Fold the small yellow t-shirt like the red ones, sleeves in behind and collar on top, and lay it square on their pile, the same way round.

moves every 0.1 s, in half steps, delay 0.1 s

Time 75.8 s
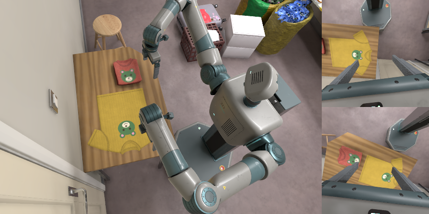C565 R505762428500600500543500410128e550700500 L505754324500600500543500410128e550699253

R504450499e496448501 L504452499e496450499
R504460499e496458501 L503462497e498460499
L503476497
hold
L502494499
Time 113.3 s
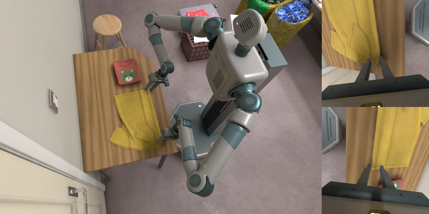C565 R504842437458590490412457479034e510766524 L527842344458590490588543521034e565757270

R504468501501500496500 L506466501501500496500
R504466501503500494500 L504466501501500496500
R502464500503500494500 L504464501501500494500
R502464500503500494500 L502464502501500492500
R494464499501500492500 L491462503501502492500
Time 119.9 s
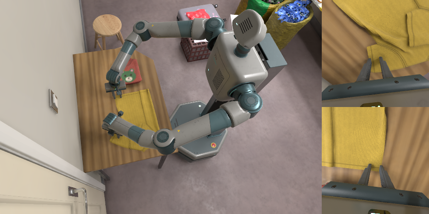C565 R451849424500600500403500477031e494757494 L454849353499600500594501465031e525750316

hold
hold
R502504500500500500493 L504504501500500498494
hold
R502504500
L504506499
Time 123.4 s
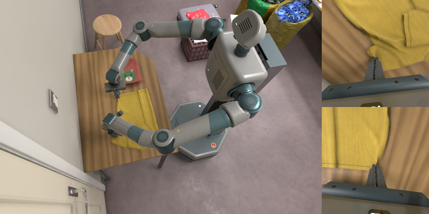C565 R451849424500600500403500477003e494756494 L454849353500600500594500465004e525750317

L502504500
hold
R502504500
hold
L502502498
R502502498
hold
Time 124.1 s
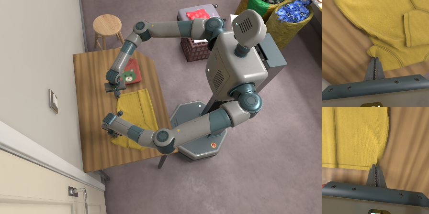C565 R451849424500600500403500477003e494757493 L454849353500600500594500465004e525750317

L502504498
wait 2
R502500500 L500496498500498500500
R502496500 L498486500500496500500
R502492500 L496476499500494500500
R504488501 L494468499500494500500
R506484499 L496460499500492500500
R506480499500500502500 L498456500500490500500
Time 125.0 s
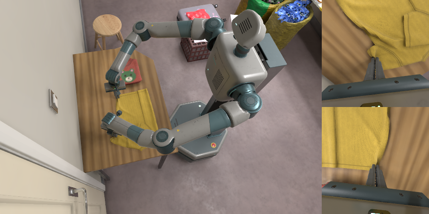C565 R451848424500600500403500477003e493756494 L453846353500600500594500467004e525749317

R506480501 L502452500500488502500
R506480501 L508450501500486502500
R508478501500500502500 L516446504500484502500
R510476502 L523442506500482502500
R512476502499500504500 L531440507500478502500
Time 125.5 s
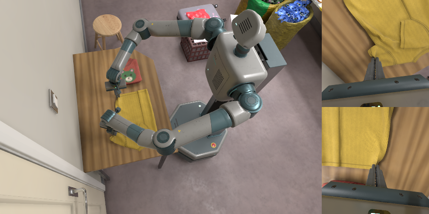C565 R452845424500600500403500477003e493754495 L453837353499600500597501475004e525743314

R516478502 L537440508500476502500
R516480502499498504500 L541446508500476502500
R518482503497500504500 L543450509499476504500
R517482505497500506500 L545456511501476506500
R517484505497500506500 L547460511501474506500
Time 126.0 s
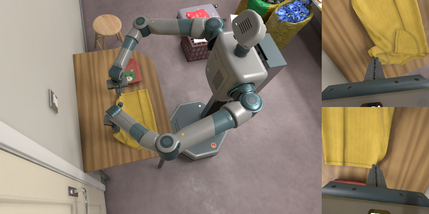C565 R454841425497600499403497477003e494752499 L459826355497600499599503490004e528735306

R518484503499500508500 L549464511501474506500
R518486503499500508500 L551468512501476506500
R518486503499500508500 L549470511501476508500
R518488503499500508500 L549474511501478508500
R516490502499500508500 L549478511501478508500
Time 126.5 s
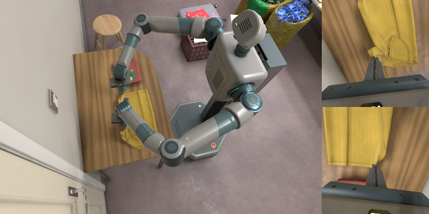C565 R457838425492600498403492477003e495751503 L468819357492600498599508507004e531730299

R516492504498500510500 L547482509501480508500
R514492504497500508500 L543486509501482508500
R514494502497500508500 L537488508501484506500e508486487
L527492506e503490496
L516494504500494502500e500492500
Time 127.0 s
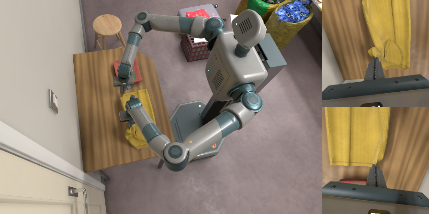C565 R460837426487599496404486477003e496751507 L477816359486599497597514521004e534727294

Le497500504
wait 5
L502498500
hold
hold
R504498501500500502500 L504498499496498499500
R504498503 L507500495492498501500
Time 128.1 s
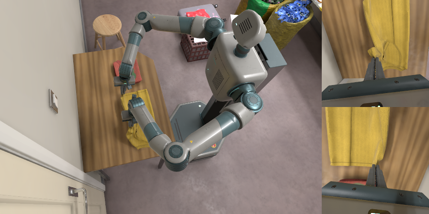C565 R460837426486599496404485477003e496751508 L479816360485599497596515523004e535726294

R504498503499500504500 L509500493488496500500
R504500503 L511500492484496500500
R504500503499500504500 L514502490482496499500
R504500503499500504500 L516502488480496499500
R506498503499498506500 L516504486478496501500
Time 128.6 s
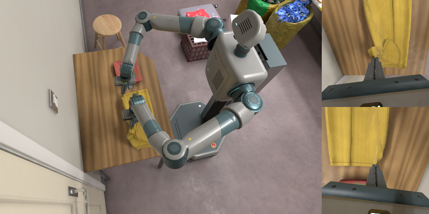C565 R461837426484599496404483477003e496751509 L480816358486598489596517524004e533725297

R506498503 L518502487478494501500
R506498503499500506500 L516502486478494501500
R504500503 L516500486478494501500
R504500503499500504500 L514502486478496501500
R504500503499500504500 L514500488480496501500
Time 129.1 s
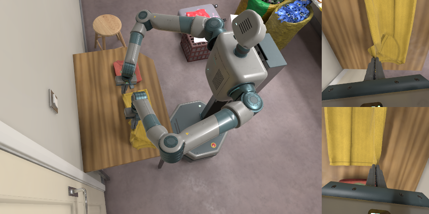C565 R461837427481598495405480477003e497752510 L483817356486595474595520524003e529723303

L512500490482496499500
R504498501501500504500 L511500492486496500500
hold
hold
R502498500 L505498497
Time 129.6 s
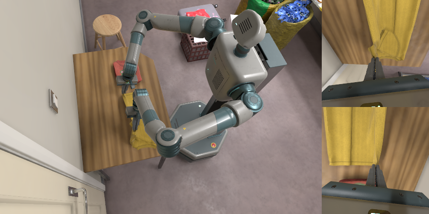C565 R461837428479598495405478477003e497752511 L485817354487592462594523524003e526723308

hold
hold
hold
hold
R504498501499500504500 L508502501499498504500
R506500501497500506500 L516506502499498506500
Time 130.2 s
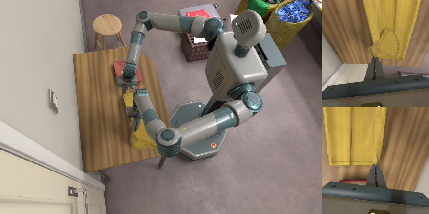C565 R461837428478598495405478477003e497752511 L485817354487592462594523524003e526723308

R508500501497500510500 L524510504498496510500
R510500500496500512500 L530512505500494512500
R510502500496500512500 L532516505500492512500
R512504500498500514500 L534518505500492514500
R510506502498500514500 L534522505502492514500
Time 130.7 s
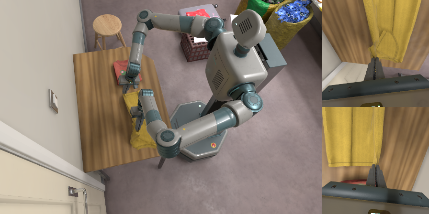C565 R463838428472596493407472478003e499753513 L490820355482590461592529527003e526724307

R512506502496500516500 L536524505502492516500
R510506503495500517500 L536526505504490517500
R510506502495500517500 L536528505504490517500
R510508502495500517500 L534532505504490517500
R510508502495500517500 L532534505504490517500
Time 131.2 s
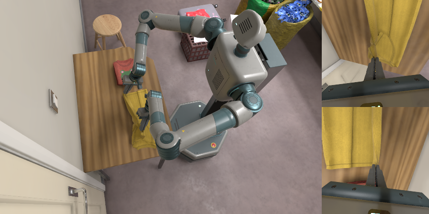C565 R465840428461592490411460479003e501757517 L497826356474588461585540533003e527731306

R508508501495500517500 L527534506505488517500
R508510501497500518500e509518505 L527536506505488517500
R506510501497500518500 L525538506507490517500
R506510499497500518500 L524540504507490517500
R506510501496500516500 L520538503508490515500
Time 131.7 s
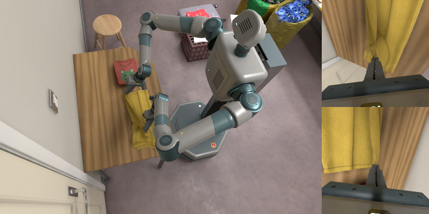C565 R466841429452587488416450480003e503760518 L501833358467587462578547540003e528738306

R506510499496500516500 L518536503508490515500e509540495
R504508501496500514500 L516534502508492513500e508536499
R504508499498500514500 L514534502506492513500
R502508500498500512500 L512530502506494511500
R502506498498500510500 L510526502507494509500
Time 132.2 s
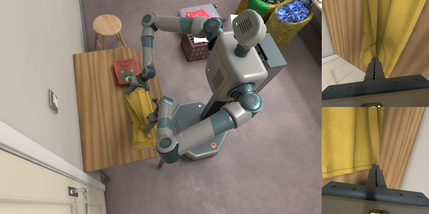C565 R466844429443581486421442481003e506765519 L504841358461585465570552548003e530747306

L506516501
L504508501
R502500500
hold
hold
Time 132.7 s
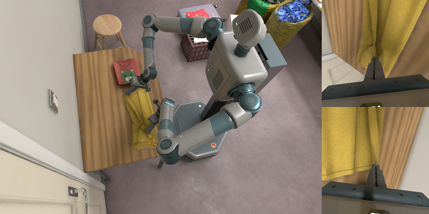C565 R466845429441580485423440481003e507766520 L505843359459585466568553550003e530749305

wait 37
R500498498 L500500498
R498498498 L496500497500500502500
R496500497 L493500495
R496500499500502502500 L491500495
R494500499 L489500494500500502500
R494500499 L487500494
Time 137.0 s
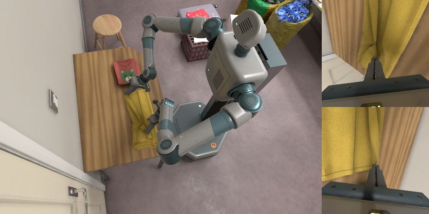C565 R466845428441580485423440481003e507766519 L504843358459584466568553550003e531749305

R494500499 L487500494500500502500
R496500499 L489500494
R496500499 L490500497500500502500
L492500497
R498498498 L494500497
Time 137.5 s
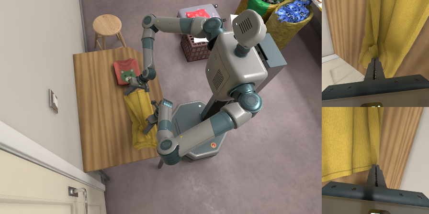C565 R464846428441579486423439482003e507767519 L501844357458584466568554550003e531749305

hold
hold
R500498500
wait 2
R504498501 L506500501
R508498501 L512500502
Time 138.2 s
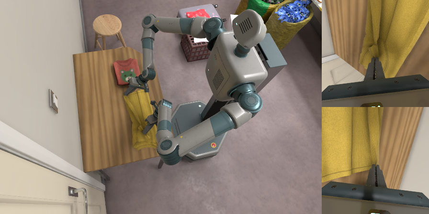C565 R464846428441579486423439482003e507767519 L500844357458584466568554550003e531749305

R512498502502500500500 L518500503
R514498502502500498500 L522500503500498502500
R514496502 L523500506
R514496502 L523500506
R514498504 L522498503
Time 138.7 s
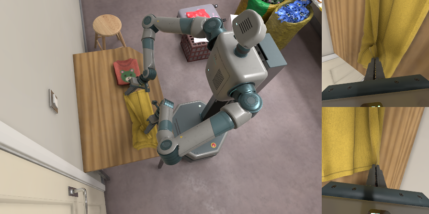C565 R466846429441580486422440481003e507767519 L503844358458584465567555550003e531750305

R512498504500500498515 L520498503500500500515
R512496502 L516496502
R512492502500500500513 L512494502500500500511
R514486500500500500500 L512488504
R518484503500500498500 L514482504502500498500e495484503
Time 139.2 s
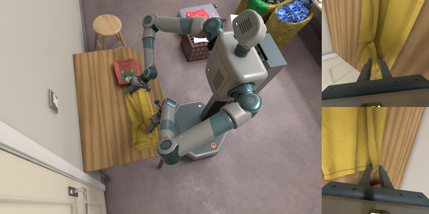C565 R468845429442580486422440481028e507767520 L506844358457584465567555550028e531751305

R524474504501500494500 L517474509503500496500e496482499
R529468506501500492504 L523466512505500495503e497476495
R534460505500506490500 L521464511507502495500
R534456505496512487500 L517462509509504493503
R532454505492518487500 L513462506509506493500
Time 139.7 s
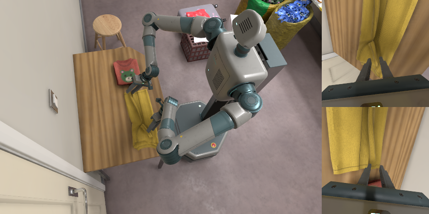C565 R472840430445582487420443482032e507764521 L509839360459585467568552551031e530748305

R530456505490522486503e493478505 L512460504511508494503
R526460504488524486500e493480503 L511460506513510494500
R524464502488526484500e494484499 L509462505515510492504
R520470501488528484500 L505464505517512493500
R516474500489530482500 L503468505518512491505
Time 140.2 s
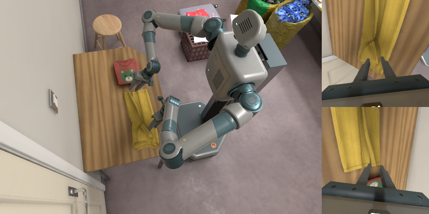C565 R477832431451587488413451498035e506760523 L511832362462589476573545551041e533742298

R512478500489530482500 L503470505520514491500
R510482498489530482503 L499472506521514493500
R508486499492522489500
L502488502510506498500
R504496501498506498500
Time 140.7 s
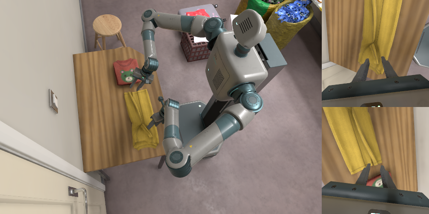C565 R480828431460591490409462519038e506760522 L511826362465593491580535549046e539736289

R502498500
hold
hold
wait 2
R502498502 L502500500
R501498504 L499500504 B500502500
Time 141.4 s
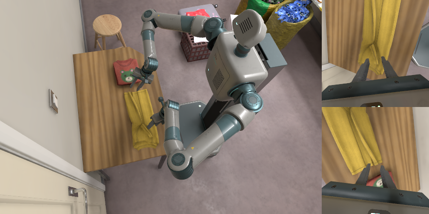C565 R480828431461591491410463521038e506760522 L511826363466594494581533549046e540735287

R501498508 L499500508 B500504500
R498498512 L498498512 B500506500
R498498516 L500498516 B500508500
R497498522 L497498522 B500510500
R496498526 L496498528 B500511500
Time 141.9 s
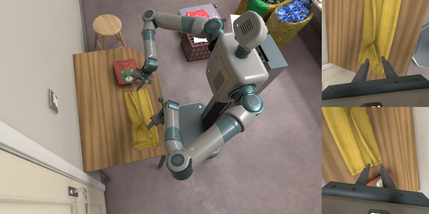C565 R480828431461591491410463521038e507759522 L511826362466594493581533549046e540736286

R495498532 L495498532e475496535 B500512500
R495498534 L493498533e474496539 B500514500
R494498538 L492498537e474500540 B500515500
R492496537 L494498538500500500500 B500516500
R492498539 L494500540 B500516500
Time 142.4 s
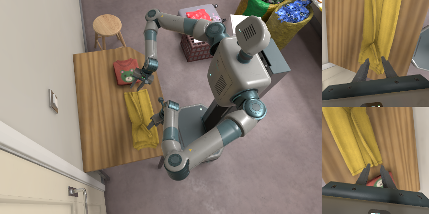C565 R480828430460591491410463521038e512758521 L511826362466594493581533549046e536735286

R492498541 L492498541 B500516500
R492498541 L492498541 B500516500
R494498542 L492498541 B500516500
R494498540 L494498540 B500515500
R494498538 L494498538 B500515500
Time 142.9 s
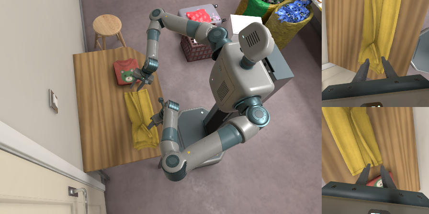C565 R480828430461591491410463521038e518755520 L511826361466594493581533549046e534737285

R492498537e518482527 L494498538 B500514500
R493498533 L495498534 B500512499
R494496529 L494498529 B500511500
R496498526 L496498526 B500509500
R497498520 L497500520 B500507500
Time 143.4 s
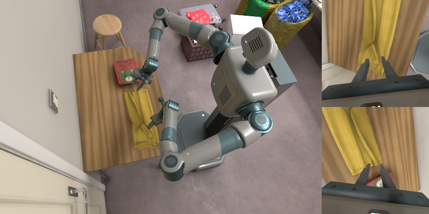C565 R480828431461591491410463521038e524752519 L511826362466594493581533549046e532738285

R498498516 L498500514 B500506500
R500498510 L499498510
L501498504
R502498502
hold
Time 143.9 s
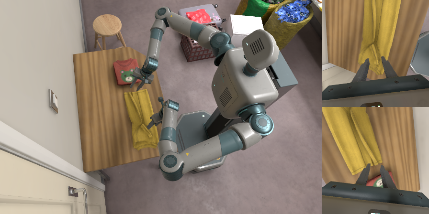C565 R480828431460591491410463521038e526751519 L511826363466594493581533549046e531739286

hold
L502498498
hold
hold
hold
R504498499497510495500 L491498491501504496497
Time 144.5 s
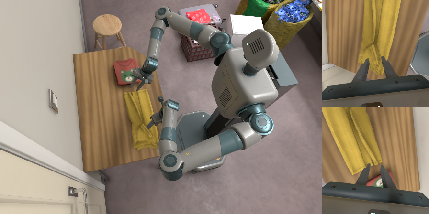C565 R480828432461591491410463521038e527751519 L511826363466594493581533549046e531739286

R507498497494520489500 L483498481499508492494
R509498495492530485500 L474500474500510488500
R509498493491534482500 L470500471500512486496
R511500494491538482500 L466502469500514486500
R511500496491540482500 L464500468500514486497
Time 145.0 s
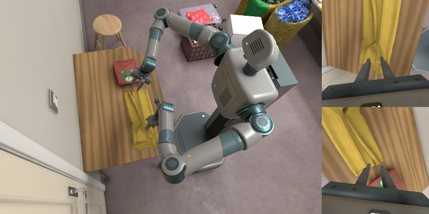C565 R481828431467594492412472537038e525752518 L507826359472596495585528544036e533737283

R511502496491542482500 L464502470500514486500
R511502496493542483500 L466502469502514484497
R509502495493542483500 L468506469502514484500
R509504495495542481500 L468506469502514486500
R509504495494540483500 L468508471502512486500
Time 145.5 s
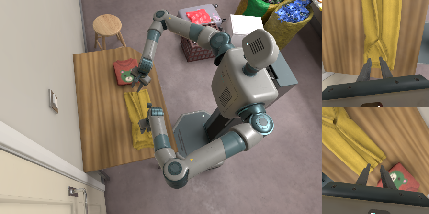C565 R482829431477597495423485562038e524753515 L500827353482598498592518535030e535734278

R511506496496540483500 L470508471502512488495
R511506496496540483500e487506482 L474510474502512488500
R511508496498538484500e485504481 L475512476502510490500
R509508495498538486500 L477512478502508490500
R509508497500536488500 L481512479502506490497
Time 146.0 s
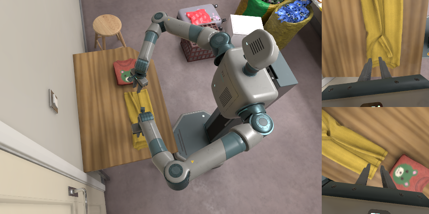C565 R484831430488599497442495581038e521755512 L493829348490600500595509528025e536734276

R507510497500534488500 L483514481501506492500
R507512497500530490500 L485516481501506492500e497508508
R507516497502528490500 L486520484501504494500
R507520497501526492500 L488524486499504494500
R506524499501524492500 L492528489
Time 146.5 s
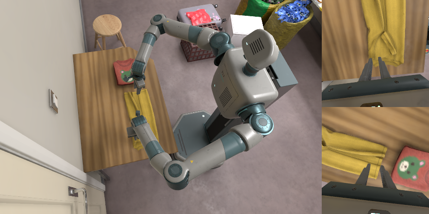C565 R485834429495600499462499592038e520756509 L490833344496600501597503525022e536736276

R506524499501522494500 L492528489499502496497
R506524499501518494500 L493526491499502496497
R506522499501516496500 L495524491
R504516499501512496500 L499516494
hold
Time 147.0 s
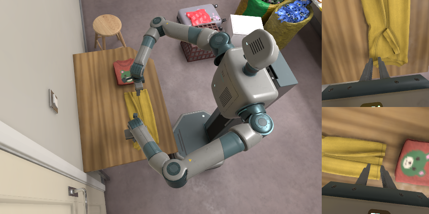C565 R486839429499600500475500597038e520760507 L488839343500600500597500523019e535739279

L502502498
hold
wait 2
R502504498 L500506500
R504510499 L500512500
R504520499 L498520502
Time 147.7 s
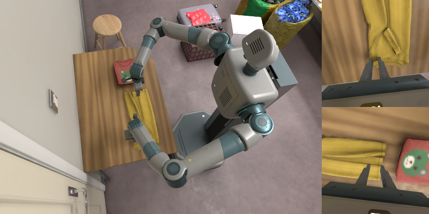C565 R486840429500600500477500597038e520760507 L488840343500600500597500523019e535740279

R504524501 L498524502
R504526501502498502500 L498526502500498498500
R504522501 L500522500
R504514499 L500514500
R502506498500500500500
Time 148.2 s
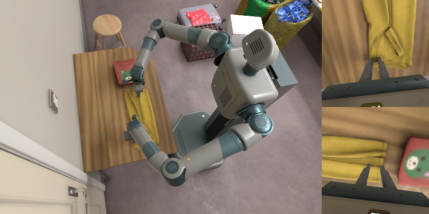C565 R486845430500600500476500597038e520763506 L487845343501600500597499524019e535744281

L502502498
hold
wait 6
R502498498
R502500498 L502502498
R502502498 L502504498
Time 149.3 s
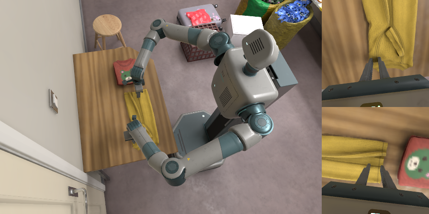C565 R486846430500600500476500597038e520763506 L487845343501600500597499524019e535744281

R502504498 L502506498
R502506498 L502506500
R502506498 L502508500
R502506498 L502508498
R502506498 L502508498
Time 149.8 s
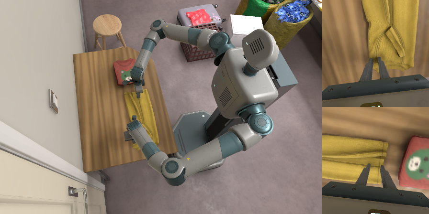C565 R486847430500600500476500597038e520764506 L487847343501600500597499524019e535745281

R502506498 L502506498
R502506498 L502506498
R502506498
R502506498
hold
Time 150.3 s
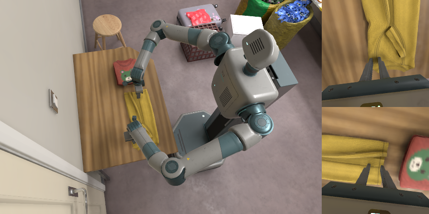C565 R486848430500600500476500597038e521764505 L487848343501600500597499524019e535746282

L502504498
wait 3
R502504498500500500495
L502504498
R502502498
hold
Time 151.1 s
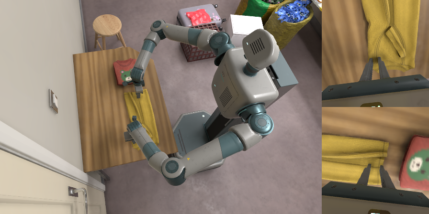C565 R486848429500600501476499597034e520765505 L487848343501600500597499524019e535746282

R503504496500500500495
hold
hold
hold
R502502498500500500495 L502506498
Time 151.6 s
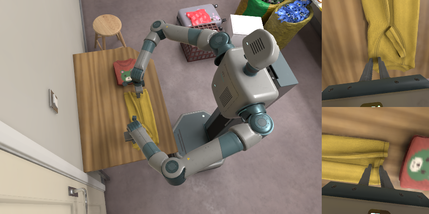C565 R486848429500600501476499597029e520765505 L487848343501600500597499524019e535746282

R503502496
L502504498
R502504498
R502504498498500502494
R503504496
hold
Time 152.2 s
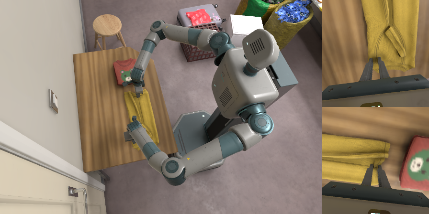C565 R486848429500600501476499597018e520765505 L487848343501600500597499524019e535746282

R504504499500500500500
R504504499500500500496
R505504497
hold
hold
